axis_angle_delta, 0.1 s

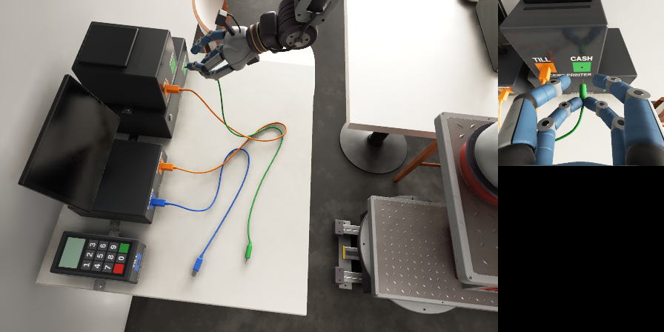R 861 -213 158, 82 0 -57, 0 -100 0, 28, tips 18 -21 147, 18 23 146, -18 11 146, -18 -6 146. Camera 712 311 759, 1 -41 -91, -99 -11 4

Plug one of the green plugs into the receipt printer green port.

position: 0.1 0.0 0.0; rotation: -0.75 -0.66 0.07 0.1; thumb: 0.0 0.0 0.0; index: 0.0 0.0 0.0; middle: 0.0 -0.9 -0.4; ring: 0.0 0.8 -0.3
